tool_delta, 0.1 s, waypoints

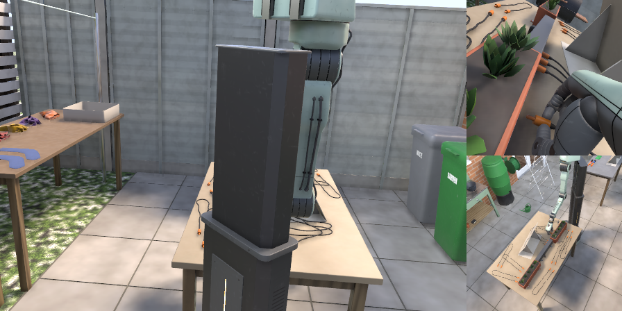R 183 777 1529, -15 99 3, 21 0 98, 2, tips 23 41 128, 24 69 130, 8 54 75, -13 52 67. Base. Camera 803, 1 30 96, 100 -5 0

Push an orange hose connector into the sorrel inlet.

R514498503500500500498t501508497i501492496m500500500r500500500 B500500500
